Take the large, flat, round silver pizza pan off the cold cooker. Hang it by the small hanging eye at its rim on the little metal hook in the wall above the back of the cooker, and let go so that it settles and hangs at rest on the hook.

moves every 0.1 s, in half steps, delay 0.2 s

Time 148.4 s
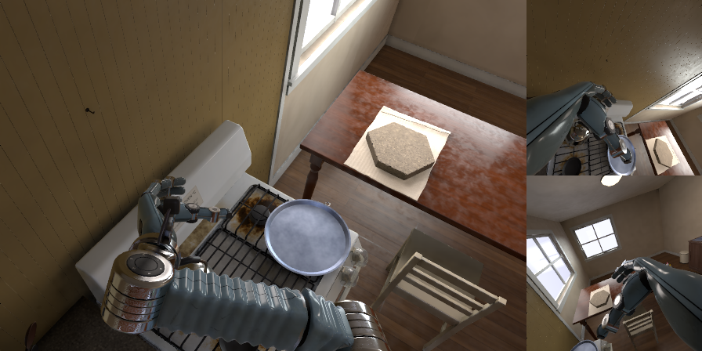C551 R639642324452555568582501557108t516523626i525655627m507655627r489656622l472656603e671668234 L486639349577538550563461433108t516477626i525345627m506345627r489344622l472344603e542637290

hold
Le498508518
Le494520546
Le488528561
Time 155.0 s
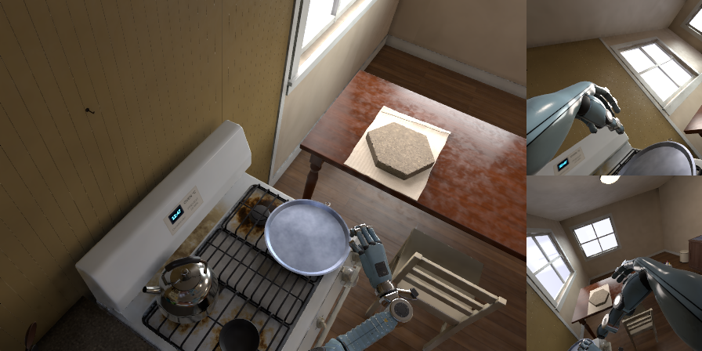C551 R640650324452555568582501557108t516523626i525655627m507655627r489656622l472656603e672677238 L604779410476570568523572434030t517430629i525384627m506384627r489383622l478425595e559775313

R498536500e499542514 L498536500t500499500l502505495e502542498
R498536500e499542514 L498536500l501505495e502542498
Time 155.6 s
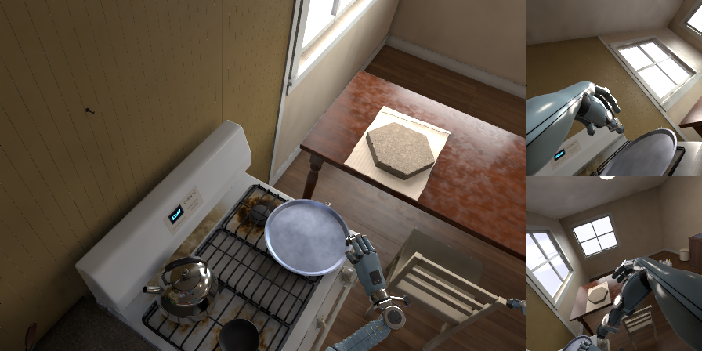C551 R640664325452555568582501557108t516523626i525655627m507655627r489656622l472656603e673693243 L604792410477570568523572434029t517430629i525384627m506384627r489383622l481434586e560790311

R500538500e500544516 L500536500t500501500l500504495e502544498
R500536500e498544516 L498534498t501500500l500503495e502544498
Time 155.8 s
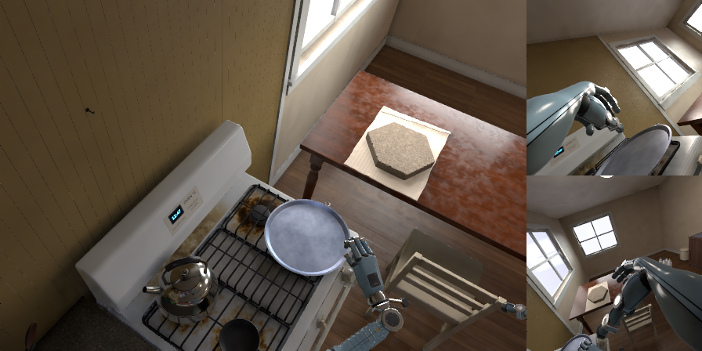C551 R640668325452555568582501557108t516523626i525655627m507655627r489656622l472656603e673699245 L604797410477570568523572434027t517428628i525384627m506384627r489383622l482436583e560795311

R498536498e498542516 L498534498l500503495e502544498
R498532498e498540520 L500532500t500499500l501503495e504544499
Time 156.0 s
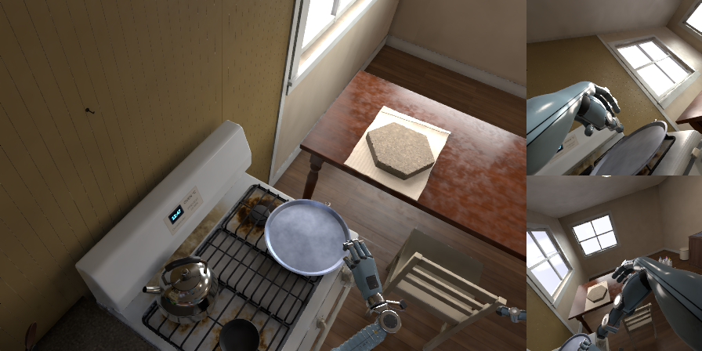C551 R640673325452555568582501557108t516523626i525655627m507655627r489656622l472656603e673704246 L604801410476570568523572434028t517428628i525384627m506384627r489383622l482439580e560800311

R498522498e493536521 L500524500l501502495e504544499
R498510498e492522519 Lt499500500l500502495e505528497
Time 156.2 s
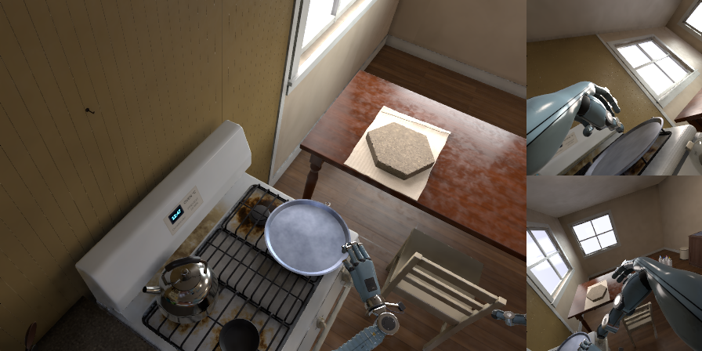C551 R640677325452555568582501557108t516523626i525655627m507655627r489656622l472656603e673708248 L604805410477570568523572434028t518428628i525384627m506384627r489383622l482441577e560805310

Lt500502500l500502495
Ll500502495
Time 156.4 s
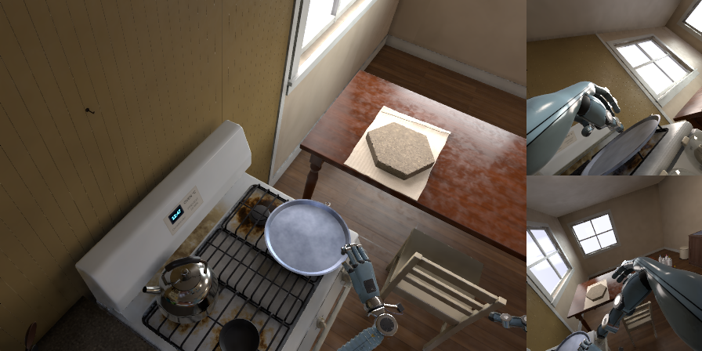C551 R640679325452555568582501557108t516523626i525655627m507655627r489656622l472656603e672713251 L604807410477570568523572434027t517428628i525384627m506384627r489383622l483442574e561810310

Lt500501500l500502495
R500502502 Lt500498500l500501495
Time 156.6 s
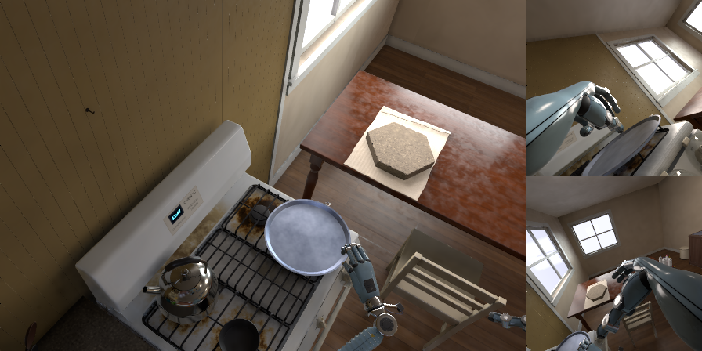C551 R639678324452555568582501557108t516523626i525655627m507655627r489656622l472656603e672713252 L604807410477570568523572434028t517429628i525384627m506384627r489383622l482443570e561811310

Lt500497499l500501495
L497512495503500503500t500499500l500501495
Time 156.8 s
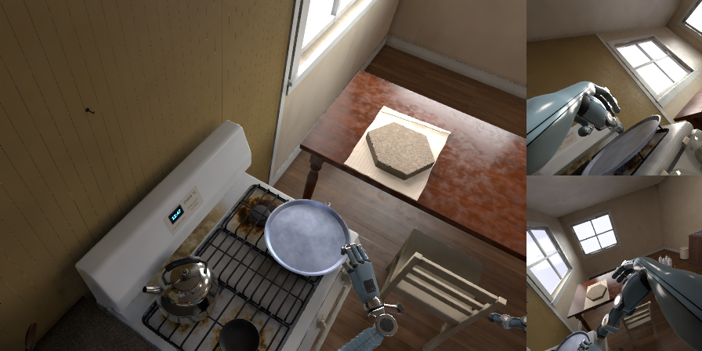C551 R640679324452555568582501557108t516523626i525655627m507655627r489656622l472656603e672713252 L604807410477570568523572434029t517430628i525384627m506384627r489383622l482444567e561811310

L496530491509500504500t500501500l500500496e485504505
L492544488515500505500t500499500l499499497e482504506
